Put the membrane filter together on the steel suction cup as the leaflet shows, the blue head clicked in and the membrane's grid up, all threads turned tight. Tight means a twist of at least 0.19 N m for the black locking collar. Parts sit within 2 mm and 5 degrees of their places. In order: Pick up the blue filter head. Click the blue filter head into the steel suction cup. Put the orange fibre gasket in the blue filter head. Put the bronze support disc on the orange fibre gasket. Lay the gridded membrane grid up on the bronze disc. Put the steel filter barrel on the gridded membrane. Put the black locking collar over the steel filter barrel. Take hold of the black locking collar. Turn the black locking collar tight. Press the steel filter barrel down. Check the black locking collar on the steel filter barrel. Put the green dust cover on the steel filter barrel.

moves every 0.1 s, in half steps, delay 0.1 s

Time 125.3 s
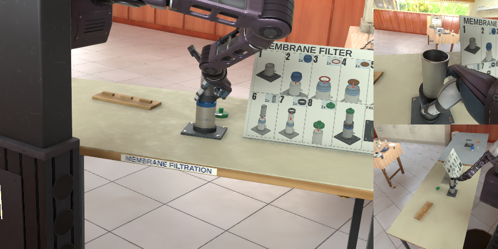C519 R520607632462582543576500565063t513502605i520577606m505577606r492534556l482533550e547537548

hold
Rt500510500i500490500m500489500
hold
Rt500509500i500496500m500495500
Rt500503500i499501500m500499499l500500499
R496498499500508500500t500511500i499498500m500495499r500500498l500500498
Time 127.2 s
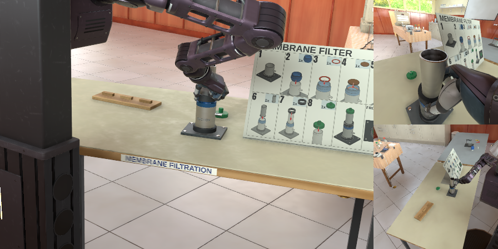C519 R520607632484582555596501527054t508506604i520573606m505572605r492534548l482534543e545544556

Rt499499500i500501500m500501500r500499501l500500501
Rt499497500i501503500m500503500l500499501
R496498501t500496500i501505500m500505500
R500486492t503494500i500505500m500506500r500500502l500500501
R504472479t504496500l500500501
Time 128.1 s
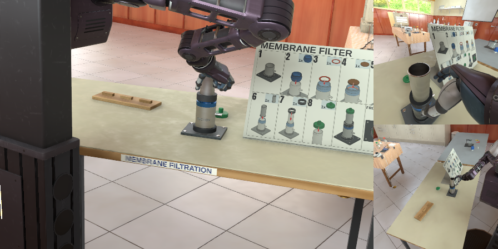C519 R525591622485583554596500527066t512500604i520579606m505579605r492534554l482533549e547535544

R556410477491500498500r500500502
R566414494491502498500
R569428507493502497500
R565446514496500499500
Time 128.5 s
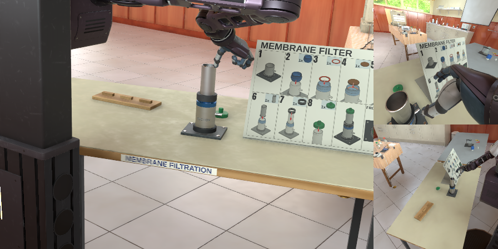C519 R539575621487586549597500526066t512500604i520579606m505579605r492534555l482533550e547525533

R551470516496500499500
R533488511
R516498507
R505500503
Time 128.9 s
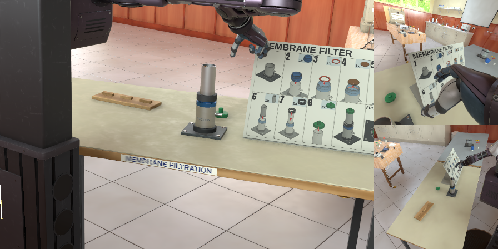C519 R545573623487587548597500526066t512500604i520579606m505579605r492534555l482533550e547523531

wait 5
R496498501
hold
hold
hold
B500502504
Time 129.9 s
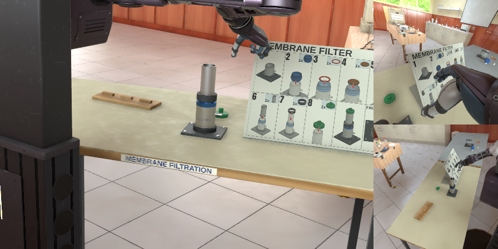C519 R545573623487587548597500526066t512500604i520579606m505579605r492534555l482533550e547523532

B500506516
B500512533
B499518550
B499523561
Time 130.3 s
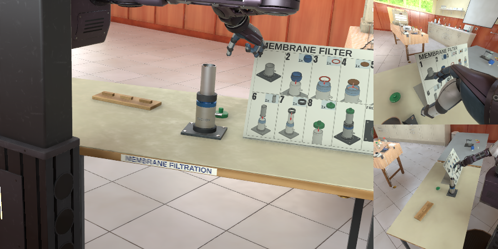C519 R535573635483587547594500534066t512500604i520579606m505579605r492534555l482533550e544523545

B499525566
B499525565
B498523561
B499518549
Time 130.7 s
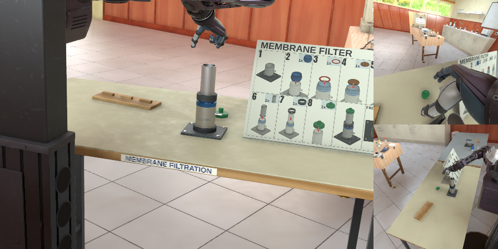C519 R507573659474587543586500551066t512500604i520579606m505579605r492534555l482533550e534523571

B499512535
B500506517
hold
hold
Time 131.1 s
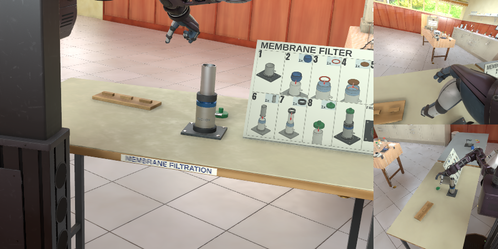C519 R497573665472587541582500557066t512500604i520579606m505579605r492534555l482533550e530523580

hold
hold
hold
hold
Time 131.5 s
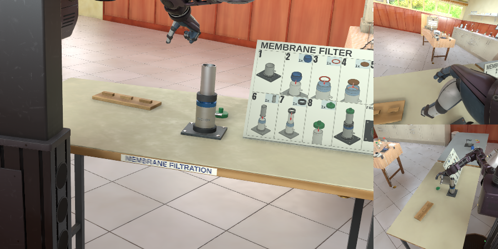C519 R497573665472587541582500557066t512500604i520579606m505579605r492534555l482533550e530523580

hold
R518500504496504499500
R541502511492510497500
R566510521487516494500
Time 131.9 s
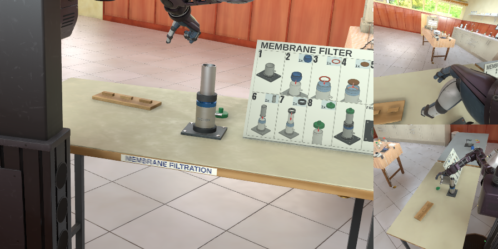C519 R500573666473587540583501555066t512500604i520579606m505579605r492534555l482533550e530523580

R584522525481522493500
R586536525477528493500
R580550522477530493500
R566564521477530491500e484506558
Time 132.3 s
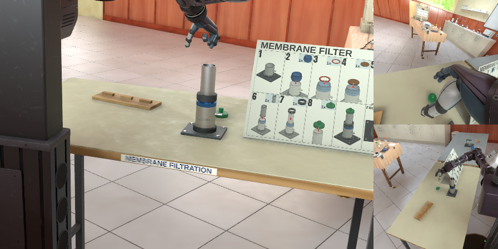C519 R519581671483594529592505538066t512500604i520579606m505579605r492534555l482533550e528523587

R554574517475530491500
R544582516475530491500
R533590512475530491500
R525600509475530491500
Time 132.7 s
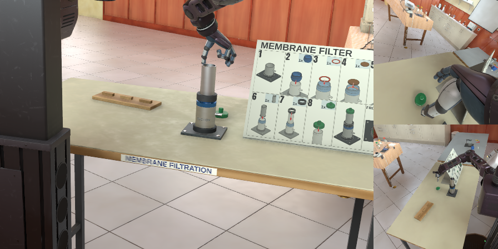C519 R529595674492598516598505519066t512500604i520579606m505579605r492534555l482533550e523528602

R517602506477528491500
R510598503481524492500e445558564
R504586501487516492500e449552550
R500566500493508495500e459542535
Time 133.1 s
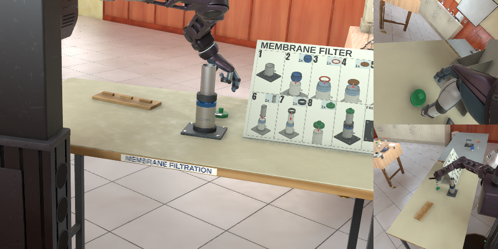C519 R533616675499600502600501501066t512500604i520579606m505579605r492534555l482533550e512540615

R498544498498504498500
R498522498
hold
hold
